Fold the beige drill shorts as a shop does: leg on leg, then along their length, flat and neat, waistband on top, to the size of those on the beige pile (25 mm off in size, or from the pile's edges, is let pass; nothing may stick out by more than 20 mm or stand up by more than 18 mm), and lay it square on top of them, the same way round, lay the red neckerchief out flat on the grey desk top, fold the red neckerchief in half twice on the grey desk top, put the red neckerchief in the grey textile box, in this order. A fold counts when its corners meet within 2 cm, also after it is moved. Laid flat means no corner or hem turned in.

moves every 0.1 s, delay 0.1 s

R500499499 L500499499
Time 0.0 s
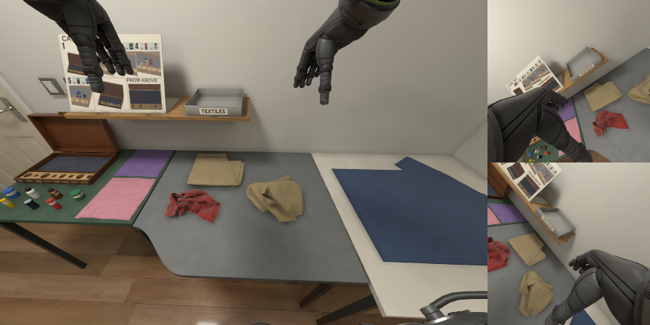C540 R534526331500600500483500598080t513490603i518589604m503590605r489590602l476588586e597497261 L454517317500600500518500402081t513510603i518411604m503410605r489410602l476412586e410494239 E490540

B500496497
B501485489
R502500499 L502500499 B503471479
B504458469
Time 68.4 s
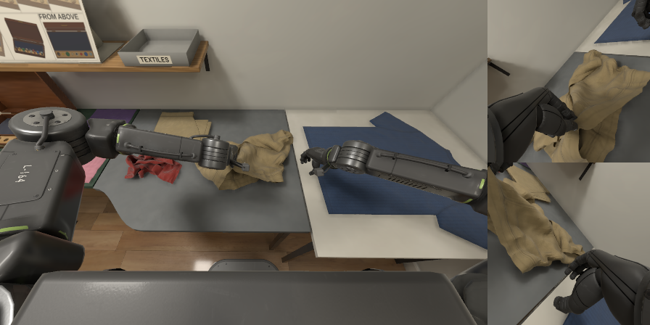C554 R562628334500600500471500596040t513513604i518566605m504566606r490566602l477568592e625563264 L493624334500600500480500402000t513466605i519458606m507456605r489462603l477461592e414559304 E500554

L506527493500498500500
L504529490500498500500e510519501
L503531491500498500500e509519500
L504531494500497499500e511520500
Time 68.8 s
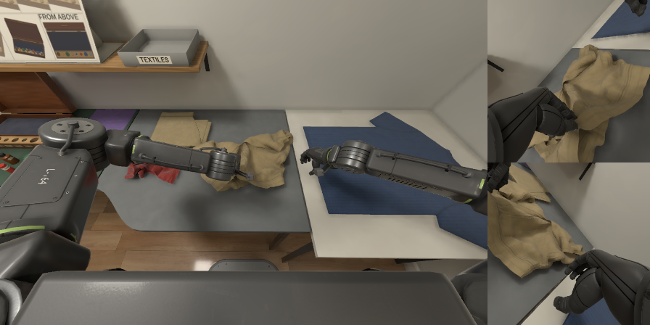C554 R562628334500600500471500596040t513513604i518566605m504566606r490566602l477568592e625563264 L495634332500600500482500402000t513466605i519458606m507456605r489462603l477461592e418566305 E500554

L504531496e512519500
L503530497500497500500
L502529497500497500500
L501528496500497500500
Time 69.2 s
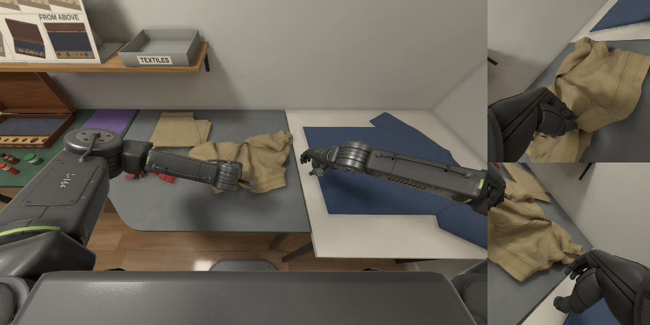C554 R562628334500600500471500596040t513513604i518566605m504566606r490566602l477568592e625563265 L497646331500600499486499401000t513466605i519458606m507456605r489462603l477461592e423574305 E500554

L500526497500498500500
L500522498500498500500
L499515499
hold
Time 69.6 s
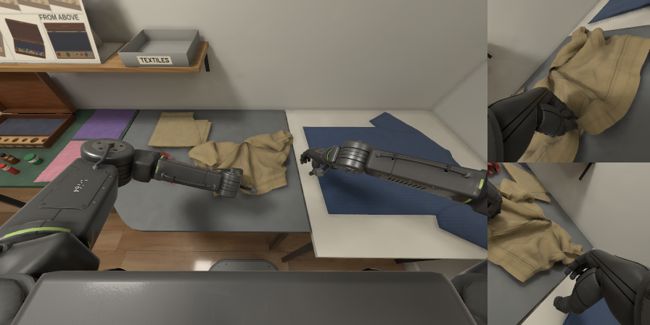C554 R562628334500600500471500596040t513513604i518566605m504566606r490566602l477568592e625563265 L497654330500600499488499401000t513466605i519458606m507456605r489462603l477461592e425579304 E500554

hold
L500499499
hold
Lt505464479l499499500
Lt503476488i498511495m497504498r499494501l498494501
Lt501500498i499493500m498492500r499485502l497483502
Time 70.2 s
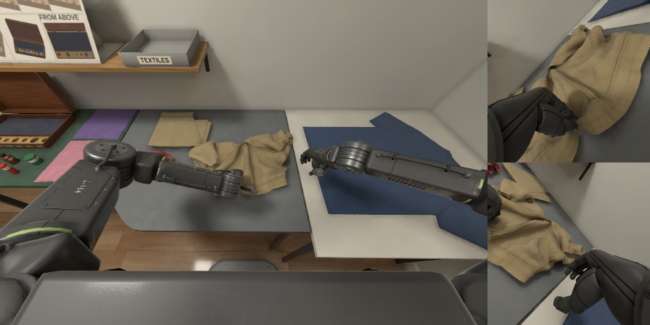C554 R562628334500600500471500596040t513513604i518566605m504566606r490566602l477568592e625564265 L497655330500600499489499401000t512466605i519457606m506456605r489460603l476459592e425580303 E500554

Lt500518500i499480500m499481501r499477500l499478501
Lt501522500i499481500m499484500r501481499l502480499
Lt500520500i499483499m498487500r501488499
Lt500508499i500493499r501494499
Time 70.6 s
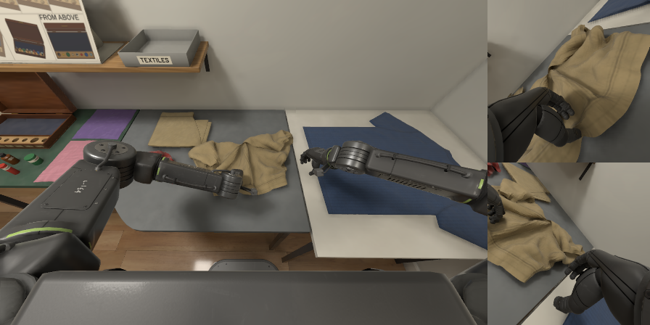C554 R562628334500600500471500596040t513513604i518566605m504566606r490566602l477568592e625564265 L497655330500600499488499401030t513482605i518439606m504439605r489439603l476436593e425580303 E500554

Lm500497500
Lt500499500
hold
Li500501500
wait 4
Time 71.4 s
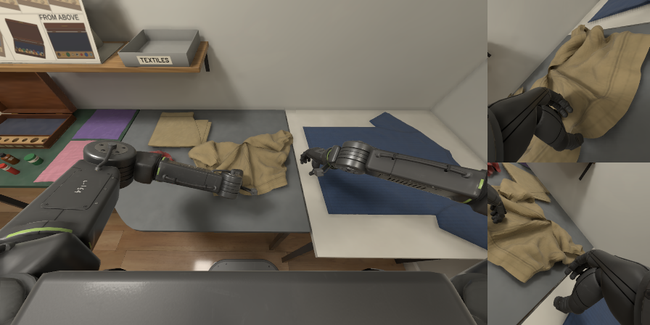C554 R562628334500600500471500596040t513513604i518566605m504566606r490566602l477568592e625564265 L497655330500600499488499401038t513486604i518436605m504435605r489435602l477434592e425580303 E500554

hold
L497489499
L495477498501499500500e492485503
L491468498
L488467498
L485470497
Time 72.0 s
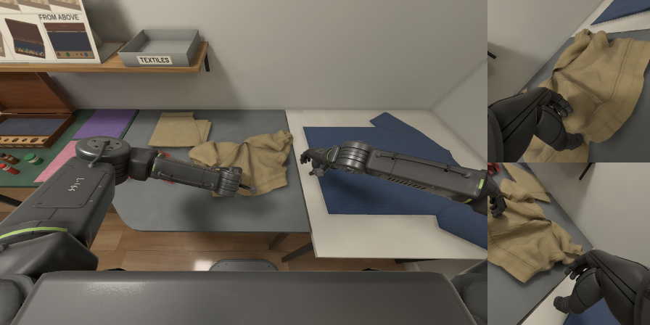C554 R562628334500600500471500596040t513513604i518566605m504566606r490566602l477568592e625563265 L496649330500600500489500401038t513486604i518436605m504435605r489435602l477434592e423576304 E500554

L481473497
L476476497e475481493
L471478496e472480490
L467480495
